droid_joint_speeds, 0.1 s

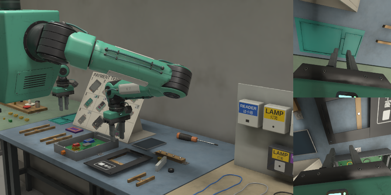R joints 67 39 -100 118 -119 78 -5, 424 -128 75, 1 0 -100, -100 1 -1, 40. L joints 63 63 -87 90 77 -69 -62, 561 456 68, 0 1 -100, -100 0 0, 23. Torso joints 784. Base. Camera -654 -1344 638, 70 68 -23, 70 -72 0

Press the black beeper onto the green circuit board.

[0.03, 0.67, -0.05, 0.07, 0.04, -0.26, -0.55, 0.64, -0.01, 0.00, 0.00, -0.01, 0.00, 0.01, 0.00, 0.79, 0.005, 0.000, 0.000, 0.00]
